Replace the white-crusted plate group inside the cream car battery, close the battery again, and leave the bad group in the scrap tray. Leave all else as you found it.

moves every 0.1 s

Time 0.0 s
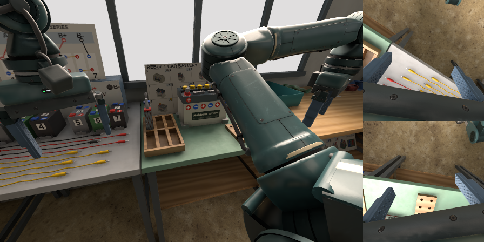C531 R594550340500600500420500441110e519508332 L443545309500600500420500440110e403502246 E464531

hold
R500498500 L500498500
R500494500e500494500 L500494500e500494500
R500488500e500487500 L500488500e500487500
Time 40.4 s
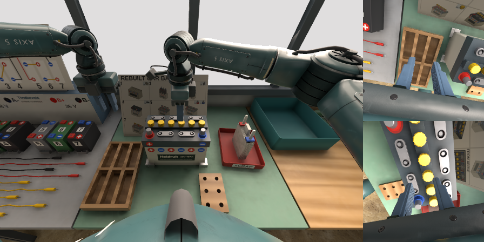C543 R499578344499600500501500600035e565530312 L434578350500600500600500501031e392509289 E500543

R538485478
R540489477
R539491477
R537493479
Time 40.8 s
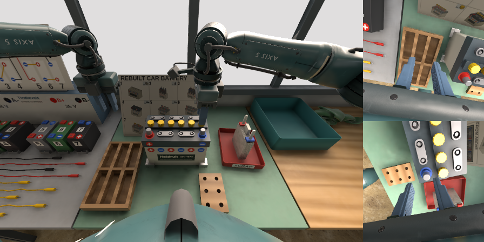C543 R516573334499600501501499600035e583527307 L434578350500600500600500501031e392509289 E500543

R529495483
R520497488
R511498494
hold
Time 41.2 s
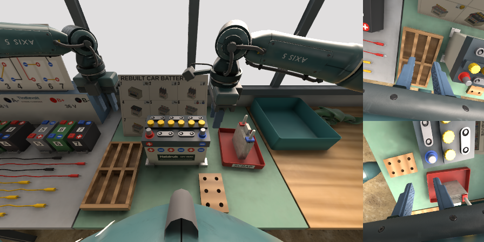C543 R524572329499600500501500600035e593527303 L434578350500600500600500501031e392509289 E500543

R500500500
hold
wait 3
R500501501
hold
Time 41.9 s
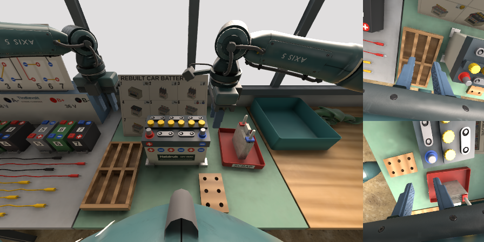C543 R524572330499600500501500600035e593527303 L434578350500600500600500501031e392509289 E500543

hold
hold
hold
hold
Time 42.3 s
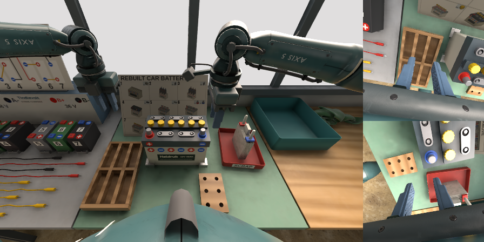C543 R524572330499600500501500600035e593527303 L434578350500600500600500501031e392509289 E500543

hold
hold
hold
hold
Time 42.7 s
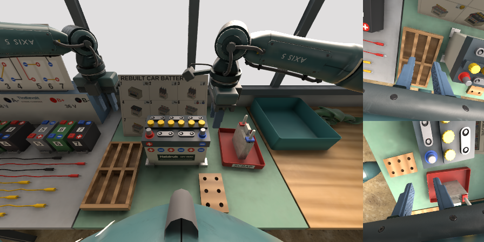C543 R524572330499600500501500600035e593527303 L434578350500600500600500501031e392509289 E500543

done
